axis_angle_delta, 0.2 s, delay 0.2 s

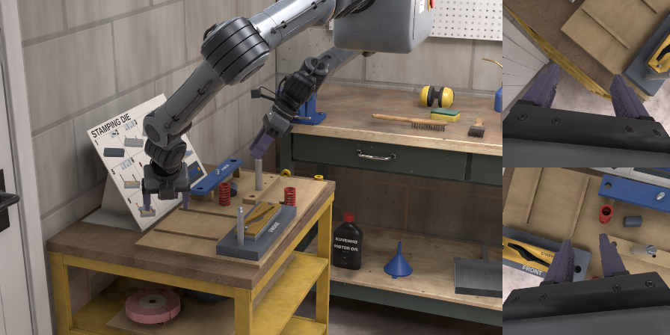R 352 -72 1027, 49 25 -83, 46 -89 0, 38. L 411 329 1020, 30 -49 -82, -85 -52 0, 76. Base. Camera -415 1792 1710, 36 -87 -34, -92 -38 -1

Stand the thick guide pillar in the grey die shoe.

right position: 3.0 -8.5 -1.0; rotation: -0.07 0.12 -0.99 6.9
left position: 0.0 0.0 0.0
base: 0.0 0.0 0.0
